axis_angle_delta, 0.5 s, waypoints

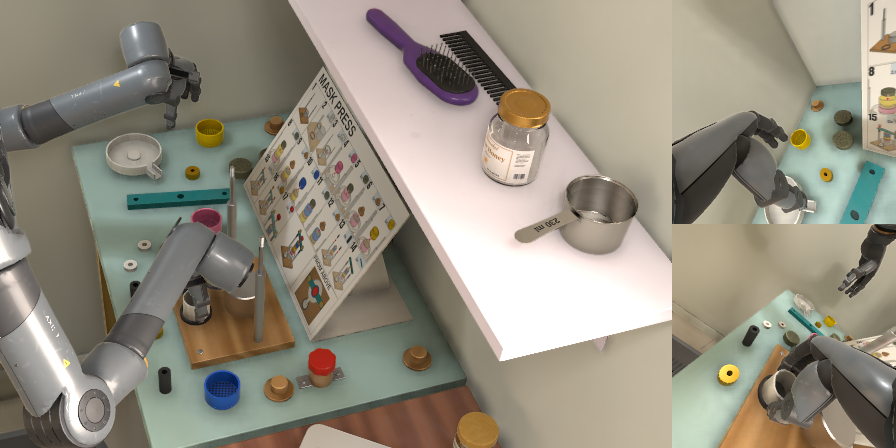R 393 -30 39, -4 1 -100, 0 100 2, 42, tips 17 16 123, 26 74 125, 6 75 125, -14 43 56. L 454 346 164, 0 0 -100, -57 -82 1, 76, tips 17 0 124, 28 -93 125, 6 -94 125, -13 -40 67. Base. Camera 139 -1202 1350, 29 67 -68, 94 -32 8

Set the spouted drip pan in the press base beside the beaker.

right position: -0.1 -0.4 2.6; rotation: 0.39 -0.92 -0.02 0.5; gripper: 5.4; thumb: 0.0 -0.5 0.0; index: 0.1 0.8 0.0; middle: 0.0 0.7 0.0; ring: 0.0 -0.2 0.6
left position: -7.9 1.9 -7.9; rotation: 0.03 0.00 1.00 13.0; gripper: 3.5; thumb: 0.0 -2.1 0.0; index: -0.2 2.3 0.0; middle: 0.0 2.3 0.0; ring: 0.0 0.0 0.1
base: 0.0 0.0 0.0
